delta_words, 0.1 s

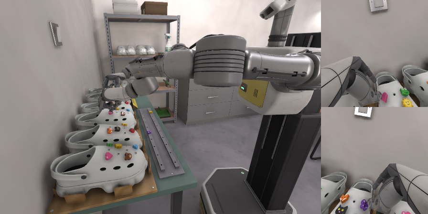R -307 281 889, -26 83 -49, -92 -37 -15, 14, tips 15 29 134, 17 73 135, 7 47 78, -11 43 71. L -244 281 658, -47 83 30, 87 37 33, 15, tips 15 -29 134, 16 -73 136, 7 -47 80, -11 -43 71. Camera 430, 0 39 92, 100 1 0

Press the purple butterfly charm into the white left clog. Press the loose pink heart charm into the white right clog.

R away 1 close 1t500500500i500500500m500500502r500500500 L right 0 open 1t500500499i500500500m500500500r500500500
